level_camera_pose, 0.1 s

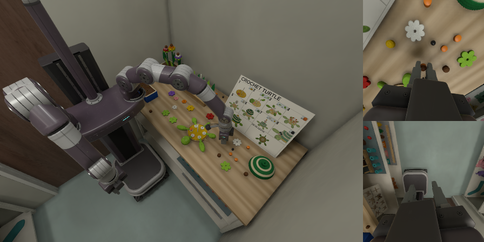R -307 754 215, 1 100 -1, -63 0 -77, 44. L 210 825 485, 11 99 -4, -28 0 -96, 17. Base. Camera 876, -4 79 61, 100 4 0
R423688304501600499437500423044 L553706371511599496472500404017 B500500500

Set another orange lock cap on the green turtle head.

L543701375511599498489499401000
